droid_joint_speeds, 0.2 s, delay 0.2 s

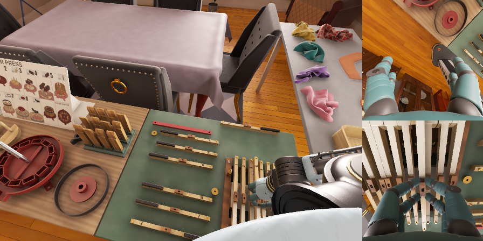R joints 58 103 -124 139 35 -47 5, 156 -340 87, 0 1 -100, 62 78 1, 7, tips 18 -12 131, 19 11 131, -19 12 131, -19 -11 131. L joints 114 98 -100 124 -85 104 -64, 338 407 371, 0 0 -100, 0 -100 0, 112, tips 19 66 131, 19 -66 131, -19 -66 131, -19 66 131. Torso joints 837. Base. Camera 119 -31 730, 56 -25 -79, -41 -91 0

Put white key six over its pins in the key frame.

[-0.01, -0.12, -0.14, -0.02, -0.38, -0.03, 0.38, 1.00, 0.000, 0.000, 0.000, 0.000, 0.000, 0.000, 0.000, 0.000, 0.000, 0.000, 0.000, 0.000, 0.00, 0.00, 0.00, 0.00, 0.00, 0.00, 0.00, 0.00, 0.000, 0.000, 0.000, 0.000, 0.000, 0.000, 0.000, 0.000, 0.000, 0.000, 0.000, 0.000, 0.000, 0.000, 0.000, 0.00]
